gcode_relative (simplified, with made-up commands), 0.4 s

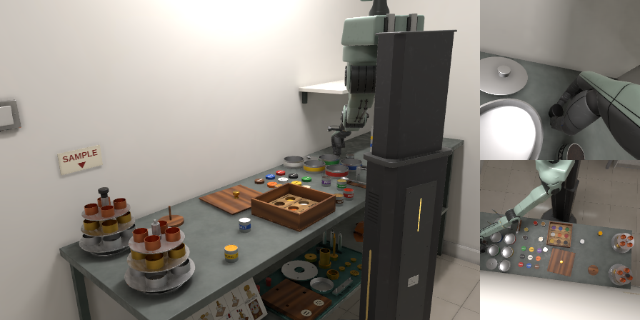R 748 -452 30, 0 0 -100, 92 -38 0, 14, tips 20 32 148, 21 79 150, 8 52 86, -13 48 76. Camera -949 967 657, 86 -42 -28, -44 -89 -4

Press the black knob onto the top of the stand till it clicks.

G91 G1 X-7.6 Y5.3 Z32.3 A-0.4 B-0.5 C-0.8 S0.4
M100 (thumb) 0.1 1.4 -0.5
M100 (index) -0.1 -2.0 -0.8
M100 (middle) 0.1 0.2 -6.1
M100 (ring) 0.0 0.6 -4.3
